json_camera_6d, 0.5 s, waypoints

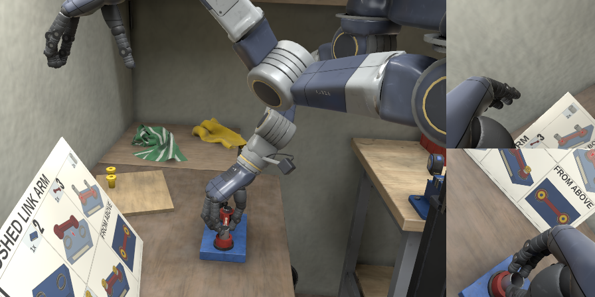R 3 170 871, -4 93 37, -92 11 -37, 13, tips 16 32 124, 25 59 125, 7 61 125, -10 43 56, -22 41 51. L -216 -149 675, -4 93 37, 100 4 -1, 96, tips 15 12 123, 21 -106 124, 4 -106 125, -13 -107 122, -28 -104 102. Base. Camera 1415, 4 -93 -37
{"right": {"position": [0.003, 0.170, 0.871], "rotation": [0.382, 0.356, -0.853, -0.923, 0.106, -0.369], "gripper": 0.013, "thumb": [0.016, 0.032, 0.124], "index": [0.025, 0.059, 0.125], "middle": [0.007, 0.061, 0.125], "ring": [-0.010, 0.043, 0.056], "little": [-0.022, 0.041, 0.051]}, "left": {"position": [-0.216, -0.149, 0.675], "rotation": [0.030, -0.369, 0.929, 0.999, 0.045, -0.014], "gripper": 0.096, "thumb": [0.015, 0.012, 0.123], "index": [0.021, -0.106, 0.124], "middle": [0.004, -0.106, 0.125], "ring": [-0.013, -0.107, 0.122], "little": [-0.028, -0.104, 0.102]}, "base": [0.000, 0.000, 0.000]}

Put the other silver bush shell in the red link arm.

{"right": {"position": [0.003, 0.180, 0.875], "rotation": [0.382, 0.355, -0.853, -0.923, 0.106, -0.369], "gripper": 0.000, "thumb": [0.018, 0.047, 0.119], "index": [0.022, 0.051, 0.123], "middle": [0.006, 0.054, 0.122], "ring": [-0.011, 0.042, 0.057], "little": [-0.021, 0.041, 0.052]}, "left": {"position": [-0.216, -0.149, 0.675], "rotation": [0.030, -0.370, 0.928, 0.999, 0.046, -0.014], "gripper": 0.096, "thumb": [0.015, 0.012, 0.123], "index": [0.021, -0.106, 0.124], "middle": [0.004, -0.106, 0.125], "ring": [-0.013, -0.107, 0.122], "little": [-0.028, -0.104, 0.102]}, "base": [0.000, 0.000, 0.000]}
